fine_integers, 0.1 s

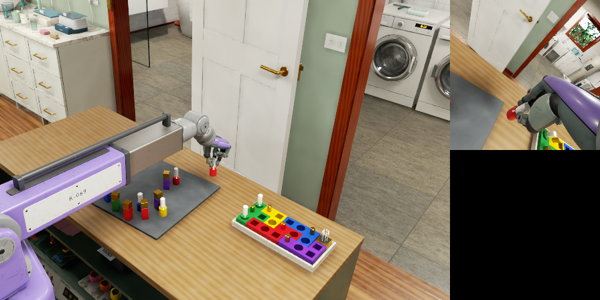R 803 211 156, 0 1 -100, 98 20 0, 7, tips 15 35 122, 24 58 122, 6 55 122, -8 28 65, -17 31 56. Base. Camera 9 -794 982, 55 66 -52, 78 -62 5
80258,21104,15608,-19898,-24281,-109,663,1468,3479,12177,2406,5780,12192,554,5504,12234,-781,2829,6456,-1705,3108,5632,0,0,0

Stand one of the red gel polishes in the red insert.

80525,15464,15576,-20261,-24074,-12,0,1621,4856,11665,2234,4971,12005,537,4964,11997,-789,2820,6357,-1671,3138,5677,2,-11,0
